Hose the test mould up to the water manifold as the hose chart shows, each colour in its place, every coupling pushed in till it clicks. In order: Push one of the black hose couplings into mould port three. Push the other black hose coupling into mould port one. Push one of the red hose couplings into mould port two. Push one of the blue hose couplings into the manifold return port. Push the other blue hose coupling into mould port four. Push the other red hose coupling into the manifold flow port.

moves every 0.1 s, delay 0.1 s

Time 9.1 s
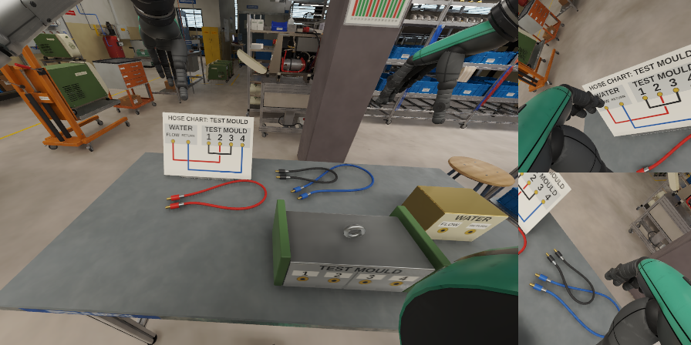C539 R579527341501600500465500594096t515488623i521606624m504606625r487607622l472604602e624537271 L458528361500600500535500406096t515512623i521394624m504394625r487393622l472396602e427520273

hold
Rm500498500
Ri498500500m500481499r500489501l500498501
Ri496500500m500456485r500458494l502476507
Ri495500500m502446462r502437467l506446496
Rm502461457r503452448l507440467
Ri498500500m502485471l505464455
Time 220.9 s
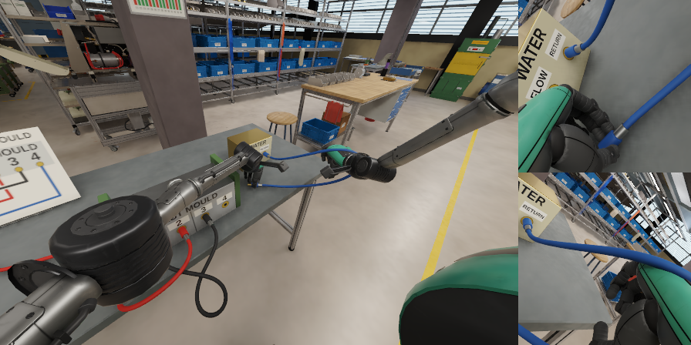C538 R564590377502588548482453587018t517524606i517570608m506543575r490540566l478539559e586490291 L503616377493600502479500402013t516467624i521438625m504441626r488445622l472443609e463553277

hold
hold
R501498493498499501500
R501498487496498501500e512497487
R502497479495497501500e519496479
R503496473493496502500
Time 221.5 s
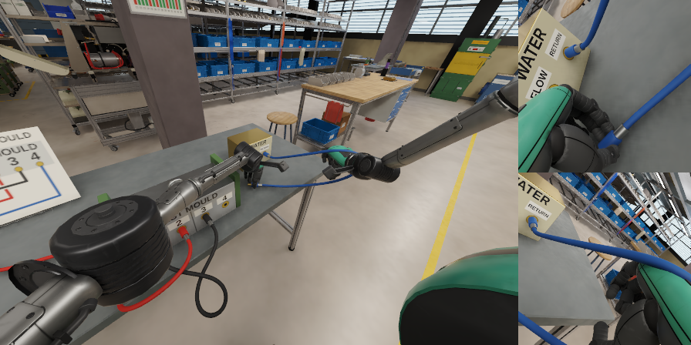C539 R564590372501590543481458589018t517524606i517570608m506543575r490540566l478539559e589488286 L503615377493600502479500402013t516467624i521438625m504441625r488445622l472443609e463553277

R504495470492495503500
R504495469492495503500
R504494468493495503500
R504494468493495504500
R506492466494495505500
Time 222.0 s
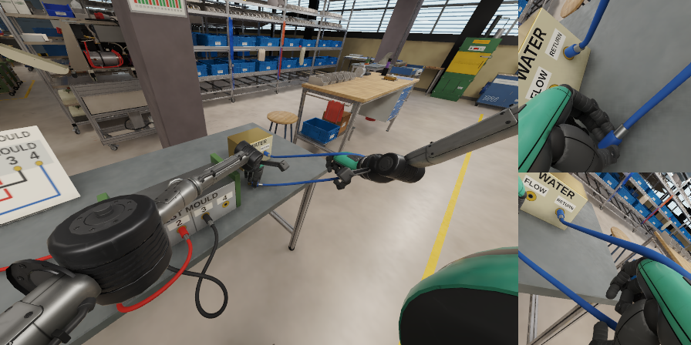C539 R565590357498596526475474593018t517524606i517570608m506543575r490540566l478539559e592482275 L504615376494600501479500402013t516467624i521438625m505441625r488445622l472443609e463553276

R507492466495495505500
R507492466495496505500
R509491465496497506500 Li500509497
R511489464498497507500
R512489464499497508500m500500499
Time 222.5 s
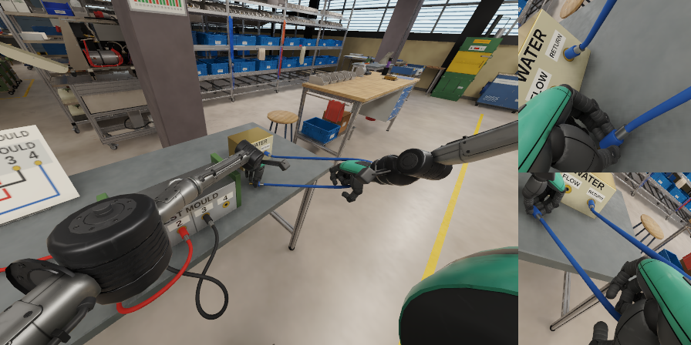C539 R566590341496600507466492594018t517524606i517570608m506544575r490540566l478539559e597481263 L505615376494600501478500402013t517468624i521440624m505441625r488445622l472443609e464553276

R513489464500498507500
R512490464501500507500m500499499 Lt500481493i499510497m500505498r500501500l501501500
R508490469503501507500e526518455 Lt501489496m500502500r500502500l501502500
R501497481500500505500e518516473 Li500505499m500502500
R499500494 Lt499507504i500498502m499500502r500503500l500503500
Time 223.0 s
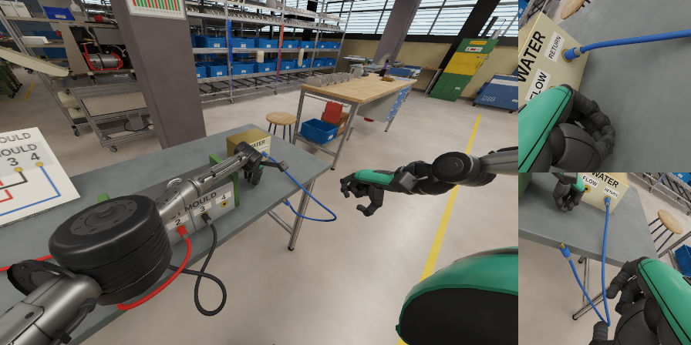C538 R568587329489599500463496593018t517524606i517570608m506543574r490540566l478539559e606487248 L503615377493600502479501402000t516454620i521444623m505448623r488447622l473444609e462553279

Lt499506504i500499502m499501502
Lt499503503i500501501m500502501
R500499498 Lt500498501i500504500
Li500505500m500501500
Li500505500
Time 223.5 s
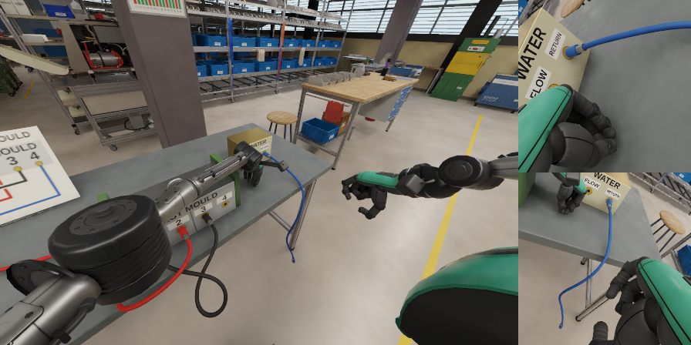C538 R569587327488599500463496593018t517524606i517570608m506543574r490540566l478539559e608488246 L503615377493600502479500402000t515459625i521446626m504449625r488449622l473447609e462553278

R500500501 Lt501492497i500503498m500502499
Lt502483494i499507497m500504498
Lt502483493i499507496m500504498
R500499499 Lt501494498i500503499m500502499
Lt501498499i500502499m501501500
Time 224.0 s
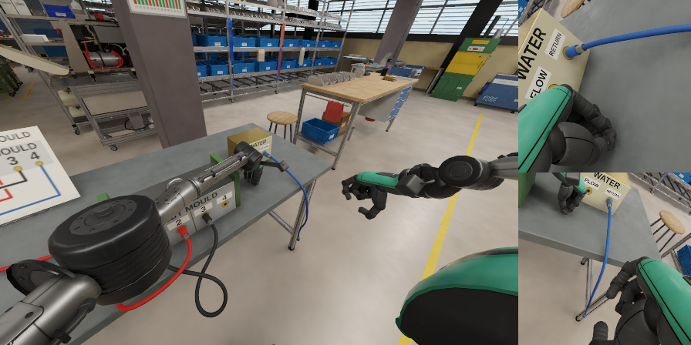C539 R569587327488599500463496593018t517524606i517570608m506543574r490540566l478539559e608488245 L503615377493600502479500402000t514455624i521446625m503450625r488449622l473447609e463553278

hold
hold
hold
hold
hold
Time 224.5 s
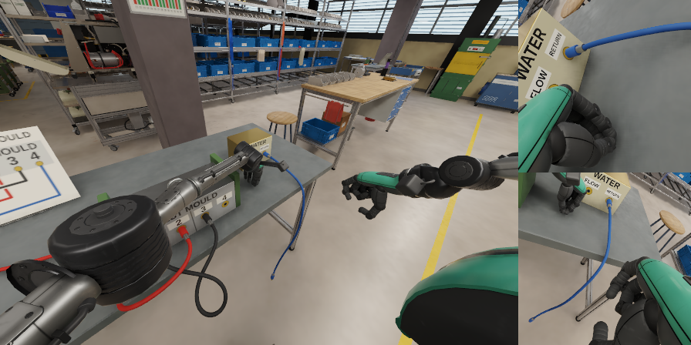C539 R569587327488599500463496593018t517524606i517570608m506543574r490540566l478539559e608488245 L503615377493600502479500402000t515456624i521446625m504449625r488449622l473447609e463553277

hold
hold
hold
hold
hold
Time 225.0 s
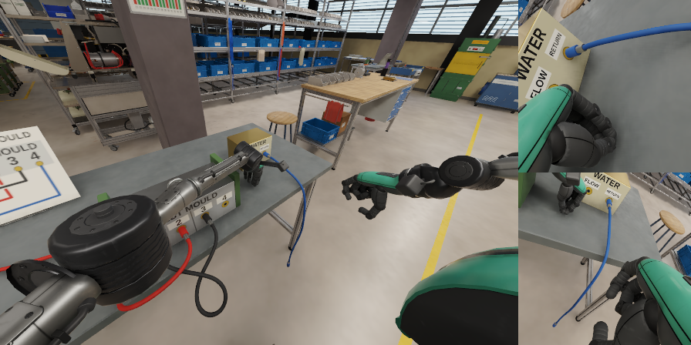C539 R569587327488599500463496593018t517524606i517570608m506543574r490540566l478539559e608488245 L503615377493600502479500402000t515456624i521446625m504449625r488449622l473447609e463553278

hold
hold
hold
hold
hold
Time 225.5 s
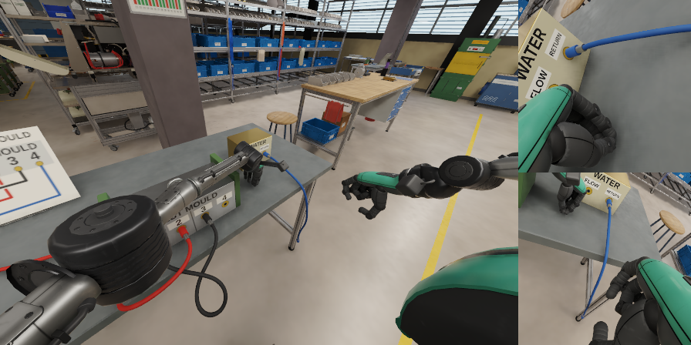C539 R569587327488599500463496593018t517524606i517570608m506543574r490540566l478539559e608488245 L503615377493600502479500402000t515456624i521446625m504449625r488449622l473447609e463553278

hold
hold
hold
hold
hold
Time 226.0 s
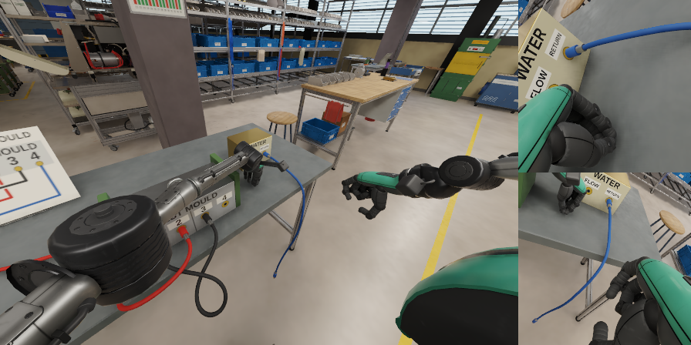C539 R569587327488599500463496593018t517524606i517570608m506543574r490540566l478539559e608488245 L503615377493600502479500402000t515456624i521446625m504449625r488449622l473447609e463553278

hold
hold
hold
hold
hold
